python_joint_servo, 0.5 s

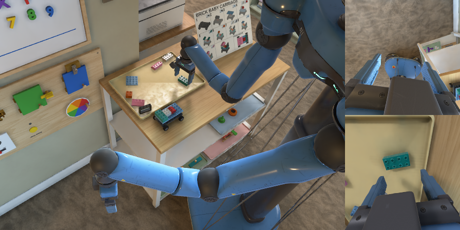R joints 63 5 99 0 -104 76, 254 -557 67, 0 1 -100, -65 76 0, 80. L joints -11 40 75 0 -115 11, 635 110 231, 0 0 -100, 0 -100 0, 94. Torso joints 706. Base. Camera 568 489 1155, -16 -59 -79, -98 15 8
right.servo_j([1.104, 0.083, 1.727, 0.008, -1.816, 1.333])
right.gripper.move(0.080)
left.servo_j([-0.187, 0.696, 1.306, 0.001, -2.002, 0.187])
left.gripper.move(0.094)
torso.move(0.706)
base.move(0.000, 0.000, 0.000)

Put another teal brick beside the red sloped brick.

right.servo_j([1.165, 0.118, 1.636, 0.005, -1.754, 1.255])
left.servo_j([-0.187, 0.696, 1.305, 0.000, -2.001, 0.187])
